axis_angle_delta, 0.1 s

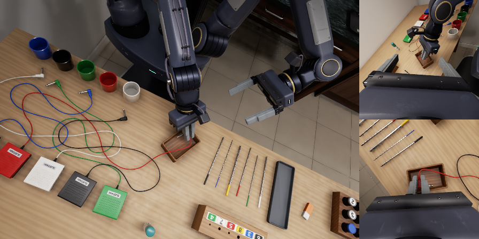R 380 332 74, 23 47 -85, 90 -44 0, 9. L 282 397 241, 69 -50 -51, -71 -58 -40, 110. Camera 637 276 704, -41 0 -91, -51 83 23

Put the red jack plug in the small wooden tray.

right position: -0.1 -0.1 -0.8; gripper: 0.0
left position: 0.0 0.0 0.0; rotation: 0.84 -0.54 0.09 0.1
